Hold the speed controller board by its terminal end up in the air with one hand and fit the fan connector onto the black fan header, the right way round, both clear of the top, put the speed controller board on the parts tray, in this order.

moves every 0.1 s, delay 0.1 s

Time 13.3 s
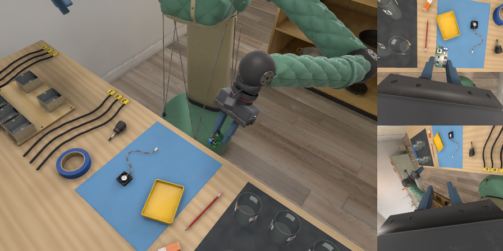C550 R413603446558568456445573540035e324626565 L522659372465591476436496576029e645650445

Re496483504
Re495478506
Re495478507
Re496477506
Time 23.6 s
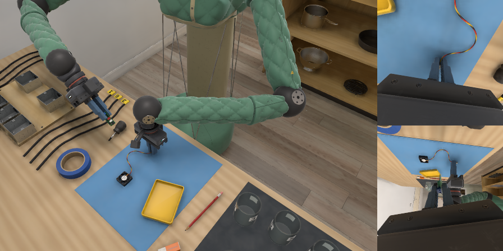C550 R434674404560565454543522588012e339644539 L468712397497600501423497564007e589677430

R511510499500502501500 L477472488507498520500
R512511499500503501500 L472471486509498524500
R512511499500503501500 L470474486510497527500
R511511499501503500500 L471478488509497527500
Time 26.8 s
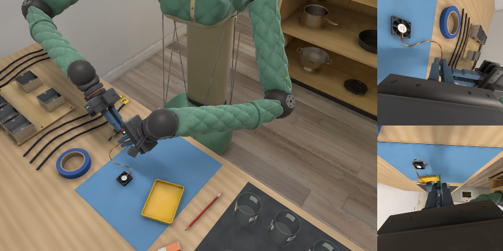C550 R444685402555567450550522584012e343648534 L444690390432570522446432550007e586689439

L498494505
L498495505
L498496505
L498497504
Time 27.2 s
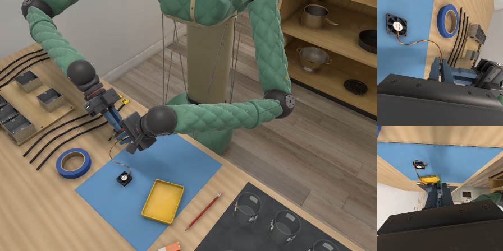C550 R444686402555567450550522584012e343648534 L443688392432570522446432550007e585689439

L500498503
L501498503
L501499503
L501499504501499499500
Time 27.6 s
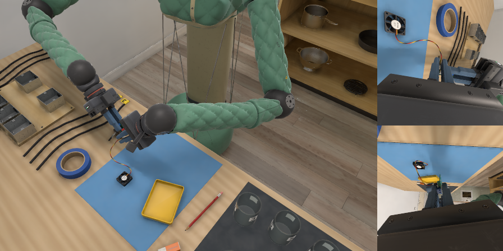C550 R444686402555567450550522584012e343648534 L443688393432570522446432550007e585689439

L502499504
L502499504502498499500
L503500504503497499500
L503501505504496499500
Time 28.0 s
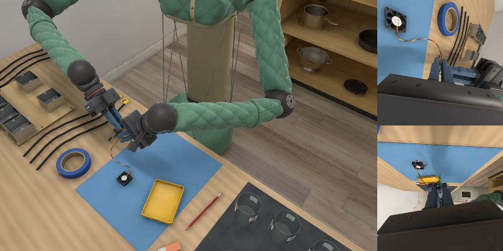C550 R444686402555568451549521585012e343648534 L444688394432570522444431547007e586689440

L504501506505496499500
R499498499 L504501507505497498500
L504501508504497498500
L503501508503498499500
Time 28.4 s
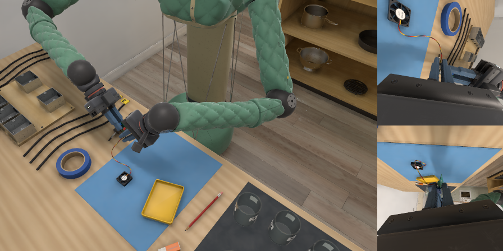C550 R444686403556568452548521585012e343648534 L445689395432570521440430539007e588690441

L503501509503499499500
L503501510503500499500
L503501510
R499498501500500500500 L498498501500501500500
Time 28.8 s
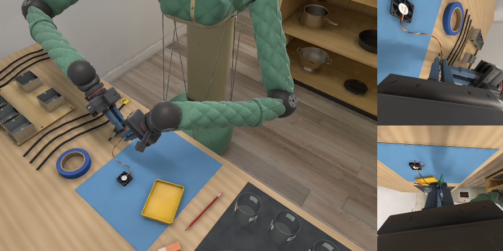C550 R445686404557568454547519586013e343648534 L446689396431570520439429535007e589691442

R499498500
hold
R500499501499501500500
hold
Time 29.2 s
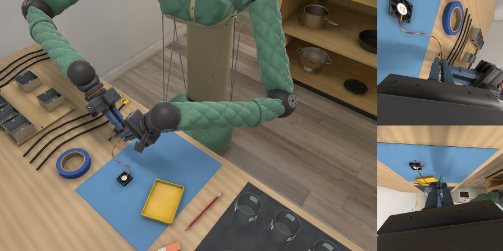C550 R445686403557568454547519586012e343648534 L445689396432570521439429536007e588691442

hold
L499498500501501499500
L499498499
L499498498499501500500
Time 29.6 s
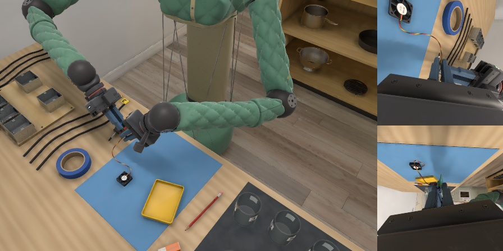C550 R445686404556568453548520586012e343648534 L445689395432570522439429536007e588691441

L501499499
hold
hold
hold
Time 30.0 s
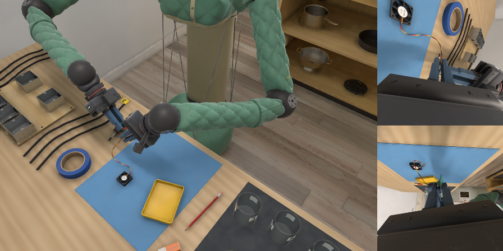C550 R445686404556568453548520586012e343648534 L446689395432570522439430537007e588690441

hold
hold
hold
L500498501
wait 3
L500498501499501500500
hold
L501499502
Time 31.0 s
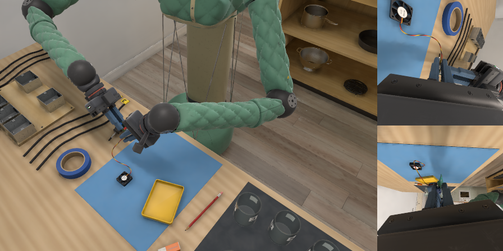C550 R445686403556568453548520586012e343648534 L446689395432570522440430538007e588690441

L501499504
L501499504
L501499504
L501499504
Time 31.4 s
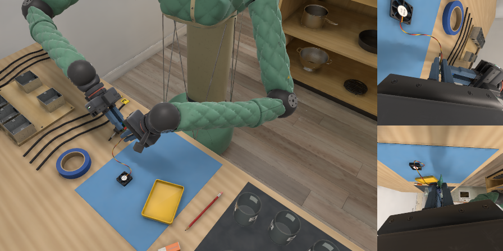C550 R445686404556568454547519586012e343648534 L446689395432570522440430538007e588690441

L501499505
L501499505501499500500
L501499505502499500500
hold
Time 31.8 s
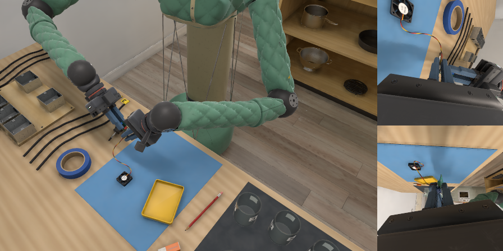C550 R445686404557568454547519586012e343648534 L446689396432570521439430537007e589691442

hold
hold
L501499505501500499500
L501499506502499499500
L502499507502499499500
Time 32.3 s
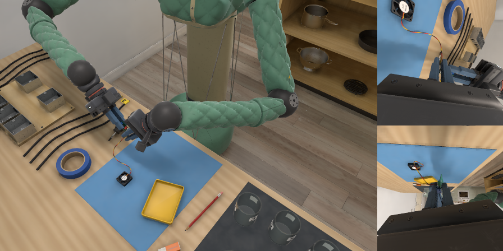C550 R445686404557568455546518587012e343648534 L447690396432570521438430535007e590691442

L502499507502499499500
L502500508503499499500
L502500508
L502500508
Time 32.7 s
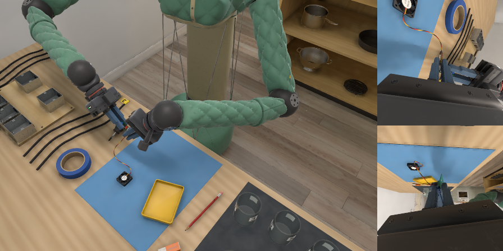C550 R445686404557569455546518587012e343648534 L448690398432570521437429532007e591691442

L501499506
hold
hold
L499498503500502500500
L498498501498504501500
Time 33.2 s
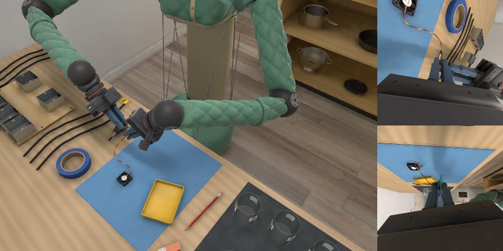C550 R445686405558569456546518587012e343648534 L448690398432570521437429532007e591691443

L497498499497505501500
L497497498497504501500
L497497497497503501500
L497497498498502501500
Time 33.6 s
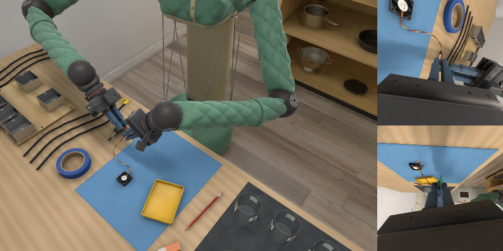C550 R445686404556568454547519586012e343648534 L447689397432570522440430538007e590691442

L498498499498501500500
hold
R501498502 L500498500
L500498500500500500500
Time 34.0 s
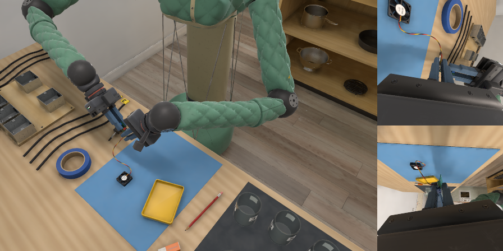C550 R444686403556568453548520586012e343648534 L446689396432570522441430541007e589690441

hold
hold
L499498501500500500511
hold
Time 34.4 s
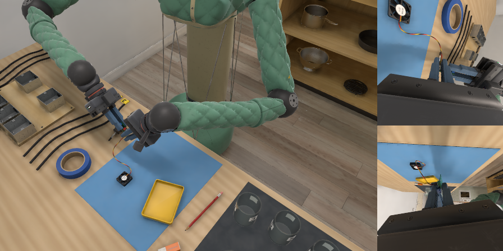C550 R445686403556568453548520586012e343648534 L446689396432570523441430541007e589690441

hold
L500499501
hold
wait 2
L501496500
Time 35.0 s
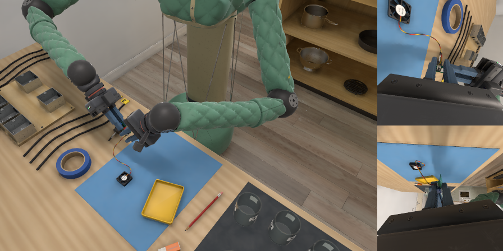C550 R445686403556568453548520586012e343648534 L446689396432570523441430541018e589690441

R500499501499500502500 L503494498500499499500
R500500501498499507500 L505493496502498495500
R500501501497499513500 L506494494504497491500
R500502501495499521500 L504496491507495486500
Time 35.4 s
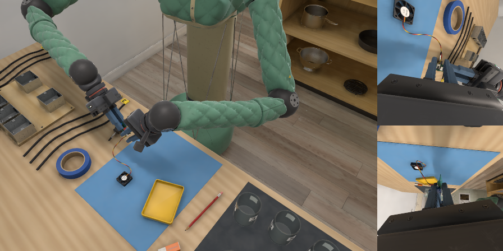C550 R445686403552571452545524586012e343647533 L448687394435573523437432538018e589688439

R500503501494499527500 L501499491510494481530
R500504500493498529500 L496501493511495479500
R499504500493498530500 L492503495512495480500
R498503500493499530500 L490504497512496480500e455486483
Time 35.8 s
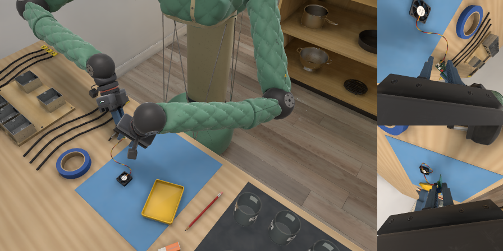C550 R444689403523581446529547583012e345640526 L447688390455584530418447523044e581681431

R498502500493499530500 L488504501513497480500e457481482
R497502500493498530500 L487504505512498483500e464474480
R497501499493498529500 L488504507511499487500e472474482
R498501500494499526500 L489506511508499493500e483483489
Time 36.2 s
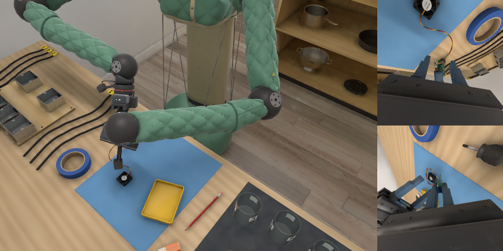C550 R443691402489578438502563578012e350633515 L442691391476586545406468512048e566672424

R498501500495499520500 L491508513504499499500e491496497
R498500501497500512500 L495509514501500503500
R499499501498500506500 L496509515500500503500
L497506511499500502500
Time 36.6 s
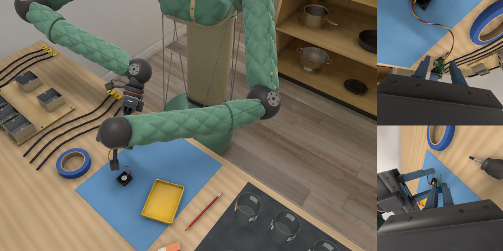C550 R443691401471568433485566574012e356629507 L439695396477584550405469509048e564670422

L498503507
hold
hold
hold
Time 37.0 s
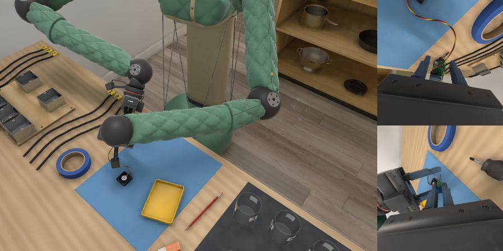C550 R442691401470568433484566573012e356629507 L438697398476584549406468509048e565672423

hold
hold
L500498501499499500500
L500498500497499500460
L500498500498499501460
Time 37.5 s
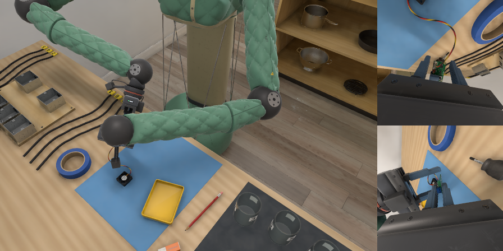C550 R442691401471568433484566573012e356629507 L439697398476584548406468509048e565672423

L500498501499500500460
L501499501500500500461
hold
hold
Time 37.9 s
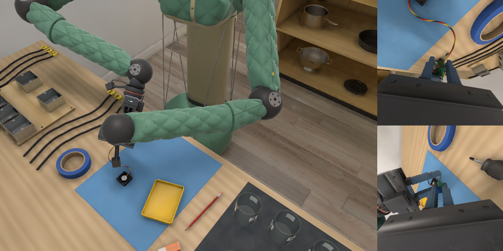C550 R443691401471568433484566574012e356629507 L439697397475585547406467509029e566671423

hold
hold
R500498502500500500520
hold
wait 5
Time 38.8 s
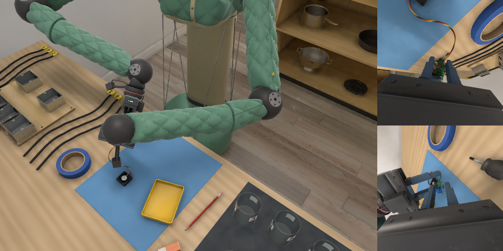C550 R443691402471568433484566574032e356629507 L439697397475585547406467509029e566672423

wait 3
R500496504
R502493507
R504489511 L501498499498502500500
R505485514 L504499496496504501500
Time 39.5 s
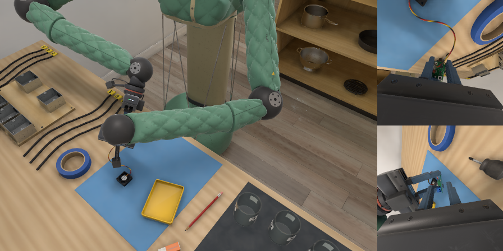C550 R443690403471568433484566574032e356629507 L439697397475585547406467509029e566672423

R505484514 L511500488493508502500
R505485512 L518501480489513504500
R505487510 L524500472485517505500
R503488509 L529500467482520506500
